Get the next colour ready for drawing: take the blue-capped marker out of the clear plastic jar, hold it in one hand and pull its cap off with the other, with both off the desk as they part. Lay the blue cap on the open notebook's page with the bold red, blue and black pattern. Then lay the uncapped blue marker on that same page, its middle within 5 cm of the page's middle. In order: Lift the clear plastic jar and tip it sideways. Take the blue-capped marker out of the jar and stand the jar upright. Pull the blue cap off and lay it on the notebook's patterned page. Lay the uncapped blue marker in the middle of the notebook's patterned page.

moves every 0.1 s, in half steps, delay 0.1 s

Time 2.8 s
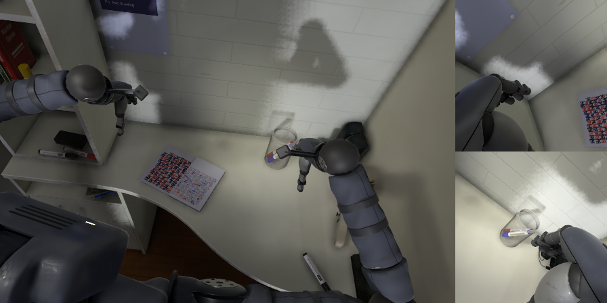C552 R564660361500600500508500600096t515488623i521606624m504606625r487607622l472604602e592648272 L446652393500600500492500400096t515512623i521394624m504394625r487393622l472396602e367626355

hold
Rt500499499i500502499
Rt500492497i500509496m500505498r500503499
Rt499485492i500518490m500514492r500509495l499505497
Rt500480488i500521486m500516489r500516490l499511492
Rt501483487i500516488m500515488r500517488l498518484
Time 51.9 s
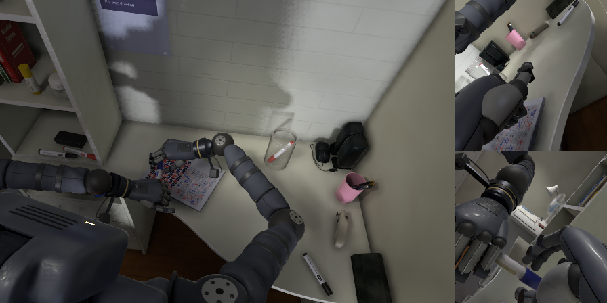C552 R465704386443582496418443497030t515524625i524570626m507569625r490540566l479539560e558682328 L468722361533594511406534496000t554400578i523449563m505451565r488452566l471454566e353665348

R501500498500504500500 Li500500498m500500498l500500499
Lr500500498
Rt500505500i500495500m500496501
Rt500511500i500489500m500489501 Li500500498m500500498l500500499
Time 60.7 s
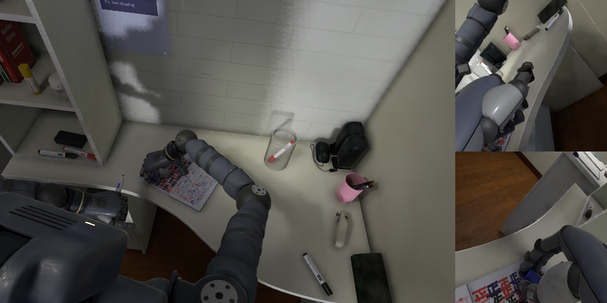C552 R457734394493600499402493481012t514534624i524558625m506564625r490543556l478541551e535677344 L442720347533594511406534496000t554400578i523454556m505457556r488458557l471458558e331654329

Rt500496499i500505500m500504499
Rt500491500i500509500m500507500r500499502l500499502
Rt500489501i500508501m500505501r500500504l500499504
Rt501489502i500506501m500502501r500499504l500499503
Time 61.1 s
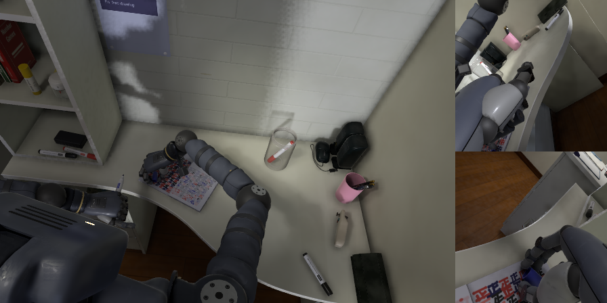C552 R456735394493600499402493481024t514529623i524566625m506570625r490543557l478541552e535677344 L442720347533594511406534496000t554400578i523454556m505457556r488458557l471458558e331654329

Rt501490501r500497504l501499505
Rt501492501r500497504
R503496499t501492501i500502500r500499504l501499504
R503482499m500501500r500501503l500500502e507484504
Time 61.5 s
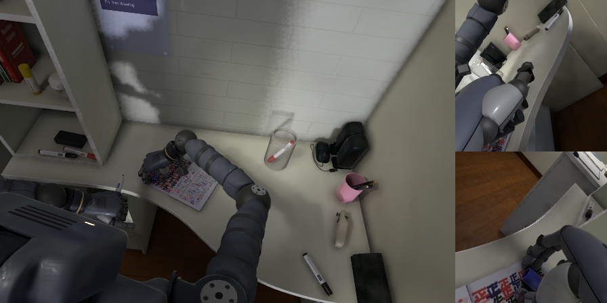C552 R456735394493600499402493481033t515522624i524570626m506571625r490540562l479540557e535677344 L442720347533594511406534496000t554400578i523454556m505457556r488458557l471458558e331654329

R501464498t500498500r500500502
R496450495499502504500t500504500r500500502l500500501
R493440488498504511500t499505500
R493434481496506517500
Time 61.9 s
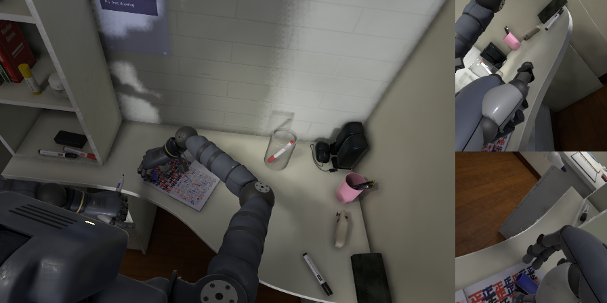C552 R456726393491600499402491482038t516519625i524571626m506572625r490540566l478539560e538673344 L442720348533594511406534496000t554400578i523454556m505457556r488458557l471458558e331654329

R490432475496508524500
R487430468495510530500
R485430464494512532500e545506474
R485428464494512532500
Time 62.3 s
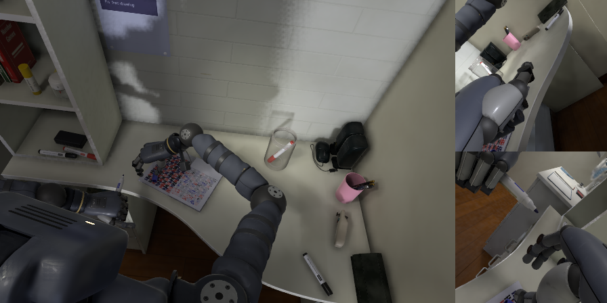C552 R453711387472596497405472489035t515522625i524571626m506572625r490540566l478539560e547674340 L442720348533594511406534496000t554400578i523454556m505457556r488458557l471458558e331654329

R485432464494512532500
R483436463494512532500
R482448465494510527500
R479468467495506523500
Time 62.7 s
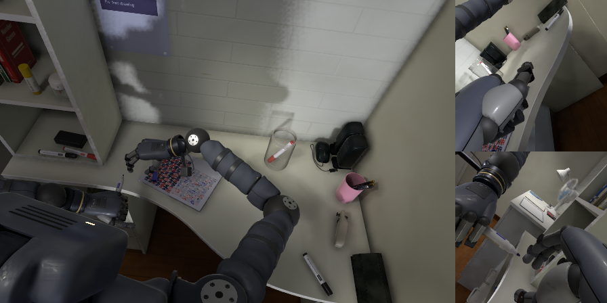C552 R449696379451587496413451499035t515522625i524571626m506572625r490540566l478539560e554677334 L442720348533594511406534496000t554400578i523454556m505457556r488458557l471458558e331654329

R477488473496504517500
R480504480
R487510487501502503500
hold
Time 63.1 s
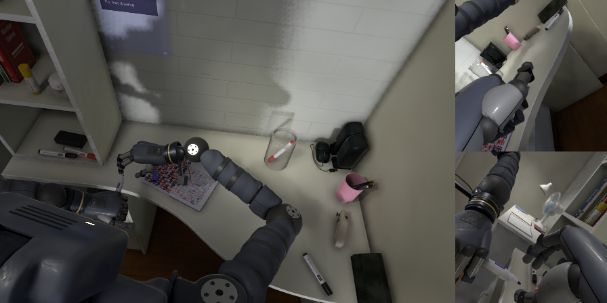C552 R445694374443582496418443503035t515522625i524571626m506572625r490540566l478539560e555680332 L442720348533594511406534496000t554400578i523454556m505457556r488458557l471458558e331654329

hold
R500500500
hold
R496504495497500501500t500502500i500499500m500499500e499496502
R490510489
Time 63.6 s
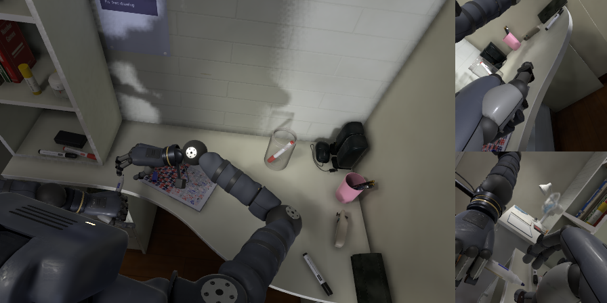C552 R444695373442582496418443503035t515522625i524571626m506572625r490540566l478539560e555681332 L442720348533594511406534496000t554400578i523454556m505457556r488458557l471458558e331654329

R488514482
R482518476498500499500
R482520476i500499500m500499500
R483520482498502499500
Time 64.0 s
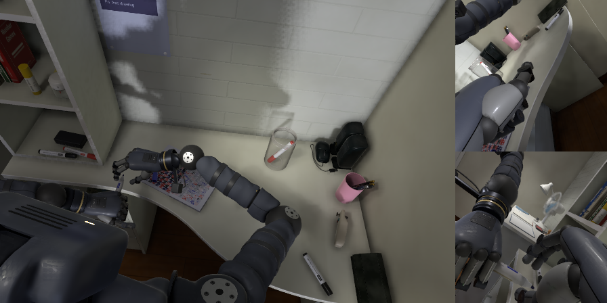C552 R441698369443582495418443504032t515523625i524570626m506571625r490540566l478539560e554682331 L442720348533594511406534496000t554400578i523454556m505457556r488458557l471458558e331654329

R488516490m500499500
R492512495
R495506497
hold
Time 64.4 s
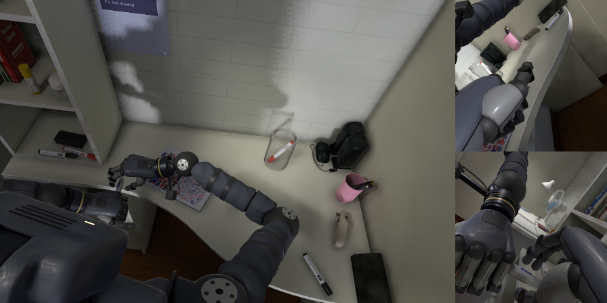C552 R438702367443582495418443505031t515523625i524570625m506570625r490540566l478539560e553683331 L442720348533594511406534496000t554400578i523454556m505457556r488458557l471458558e331654329

hold
Rt500506500i500495500m500496500
Rt500507500i500489500m500489500
Rt500507500i500494500
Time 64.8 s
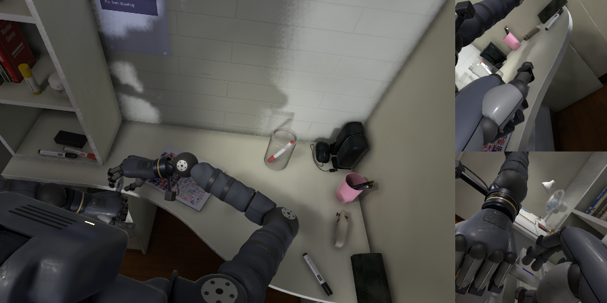C552 R438702367443582495418443505026t515526625i524567626m506567626r490540566l478539560e553683331 L442720348533594511406534496000t554400578i523454556m505457556r488458556l471458558e331654329

Rt500506500i500494500m500494500
Rt500503499i500498499m500499499
Rt501506498i499496499m500498498r500500499l500500499
Rt501509496i499495498m500495497r500500497l501500497
Rt501509497
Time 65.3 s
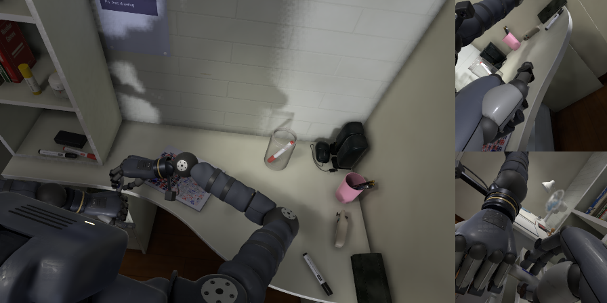C552 R438702367443582495418443505014t515532624i524561625m506561625r490540566l478539559e553683331 L442720348533594510406534496000t554400578i523454556m505457556r488458557l471458558e331654329

Ri499494498m500495498r500500497l501501497
Ri499495499r500500497l501500497
hold
Rr500500497l500500498
